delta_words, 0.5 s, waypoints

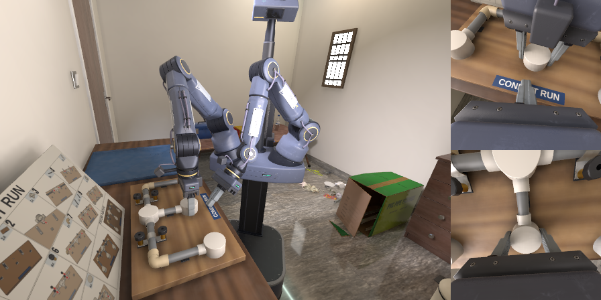R -109 440 582, 0 100 0, -39 0 92, 59. L -37 442 607, -57 72 -39, -57 -1 82, 0. Base. Camera 478, 1 36 93, 100 -4 0

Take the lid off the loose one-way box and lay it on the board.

R right 0 tipaway 0 open 15 L right 9 down 19 away 4 tipaway 2 tipright 3 B500500500
